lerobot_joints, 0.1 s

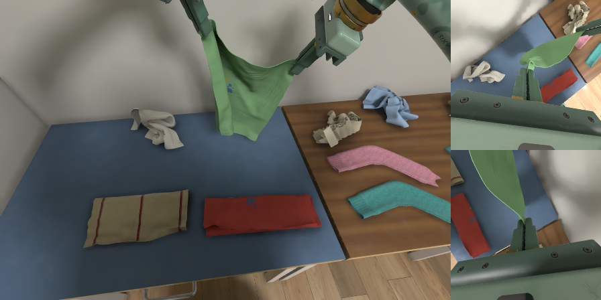R joints 88 37 -53 94 119 -112 4, 585 -154 1055, 27 39 -88, 96 -15 23, 2. L joints 115 22 -76 85 126 -106 55, 572 41 1139, 31 -28 -91, -68 -73 0, 2. Torso joints 264. Base. Head 0 52. Camera 172 0 1292, 62 0 -79, 0 -100 0
{"right_j1.pos": 87.7, "right_j2.pos": 37.3, "right_j3.pos": -52.6, "right_j4.pos": 94.1, "right_j5.pos": 118.9, "right_j6.pos": -111.5, "right_j7.pos": 3.7, "right_grip.pos": 2, "left_j1.pos": 115.3, "left_j2.pos": 22.5, "left_j3.pos": -76.3, "left_j4.pos": 85.2, "left_j5.pos": 126.2, "left_j6.pos": -105.6, "left_j7.pos": 55.2, "left_grip.pos": 2, "t1.pos": 264.5, "forward.pos": 0.0, "left.pos": 0.0, "turn_left.pos": 0.0, "pan.pos": 0.1, "tilt.pos": 52.0}

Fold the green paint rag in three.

{"right_j1.pos": 90.3, "right_j2.pos": 36.4, "right_j3.pos": -54.1, "right_j4.pos": 92.2, "right_j5.pos": 120.7, "right_j6.pos": -114.7, "right_j7.pos": 2.6, "right_grip.pos": 4, "left_j1.pos": 114.3, "left_j2.pos": 21.7, "left_j3.pos": -75.7, "left_j4.pos": 84.3, "left_j5.pos": 126.3, "left_j6.pos": -108.0, "left_j7.pos": 48.1, "left_grip.pos": 4, "t1.pos": 264.5, "forward.pos": 0.0, "left.pos": 0.1, "turn_left.pos": 0.0, "pan.pos": 0.1, "tilt.pos": 52.0}
